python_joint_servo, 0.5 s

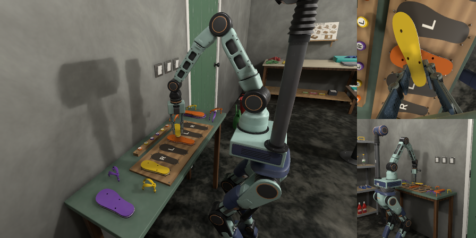R joints 5 25 12 121 -9 35 72, 437 37 74, 1 0 -100, -86 -52 0, 31. Torso joints 346. Base. Camera -40 858 612, 44 -78 -44, -88 -47 -6
arm.servo_j([0.091, 0.433, 0.212, 2.111, -0.160, 0.607, 1.262])
arm.gripper.move(0.031)
torso.move(0.346)
base.move(0.000, 0.000, 0.000)

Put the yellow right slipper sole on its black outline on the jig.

arm.servo_j([-0.059, 0.472, 0.442, 2.108, -0.323, 0.617, 0.977])
arm.gripper.move(0.027)
